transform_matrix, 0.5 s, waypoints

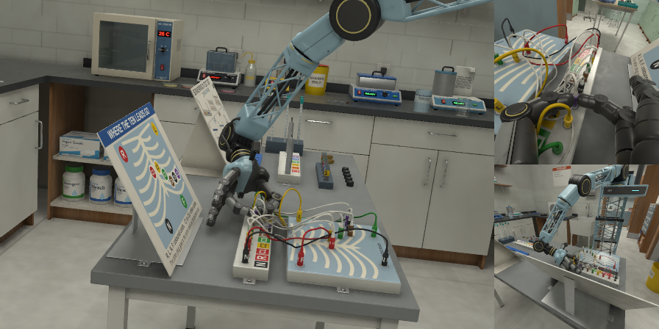R 669 -204 851, -5 90 -42, 99 9 6, 2, tips 0 -16 159, 30 95 177, 0 10 162, -30 95 176. Camera 908 1138 1298, -15 -96 -24, -99 13 9
matrix: -0.097 0.994 -0.055 0.669 0.417 0.090 0.905 -0.204 0.904 0.065 -0.423 0.851; gripper: 0.002; thumb: 0.000 -0.016 0.159; index: 0.030 0.095 0.177; middle: 0.000 0.010 0.162; ring: -0.030 0.095 0.176

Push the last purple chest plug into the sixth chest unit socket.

matrix: -0.101 0.993 -0.053 0.670 0.419 0.091 0.904 -0.205 0.902 0.069 -0.425 0.848; gripper: 0.017; thumb: 0.000 -0.021 0.158; index: 0.030 0.124 0.158; middle: 0.000 0.020 0.160; ring: -0.030 0.123 0.158
